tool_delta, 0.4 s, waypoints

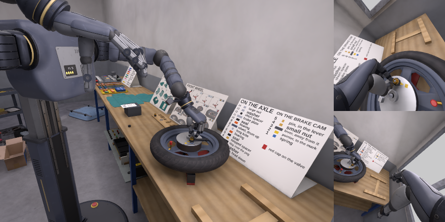R -108 64 382, 25 97 7, 93 -26 27, 96, tips 15 -11 124, 21 103 125, 4 105 126, -13 105 122, -28 103 103. L 133 378 725, 0 100 0, -81 0 58, 0, tips 13 -38 122, 17 -48 123, 7 -45 63, -10 -43 57, -22 -41 52. Base. Camera 523, 1 34 94, 100 -2 0

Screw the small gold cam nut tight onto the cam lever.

R500500499t500500500i500501500m501500500r500501500l500500500 L500499500500500500509t502508502i497481502m499502511r500503510l501502508 B500500500
